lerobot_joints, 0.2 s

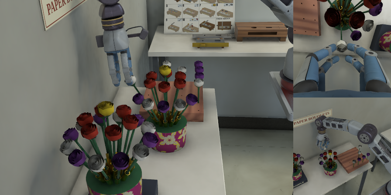R joints -26 46 58 5 80 -72, 903 326 180, -10 5 -99, -13 99 6, 24, tips 18 -21 146, 18 19 146, -18 15 145, -18 -16 145. Torso joints 370. Camera 705 1178 575, 14 -87 -47, -99 -13 -5
{"j1.pos": -26.4, "j2.pos": 45.8, "j3.pos": 58.0, "j4.pos": 5.3, "j5.pos": 80.3, "j6.pos": -72.1, "grip.pos": 19, "thumb_x.pos": 18.3, "thumb_y.pos": -20.6, "thumb_z.pos": 146.2, "index_x.pos": 18.4, "index_y.pos": 19.3, "index_z.pos": 146.3, "middle_x.pos": -18.4, "middle_y.pos": 15.2, "middle_z.pos": 145.3, "ring_x.pos": -18.4, "ring_y.pos": -15.9, "ring_z.pos": 145.5, "t1.pos": 369.7}

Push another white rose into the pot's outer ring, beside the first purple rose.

{"j1.pos": -26.4, "j2.pos": 45.7, "j3.pos": 58.3, "j4.pos": 5.3, "j5.pos": 80.1, "j6.pos": -72.1, "grip.pos": 17, "thumb_x.pos": 18.3, "thumb_y.pos": -19.4, "thumb_z.pos": 146.5, "index_x.pos": 18.4, "index_y.pos": 17.6, "index_z.pos": 146.1, "middle_x.pos": -18.4, "middle_y.pos": 16.7, "middle_z.pos": 146.3, "ring_x.pos": -18.4, "ring_y.pos": -17.5, "ring_z.pos": 146.5, "t1.pos": 369.7}
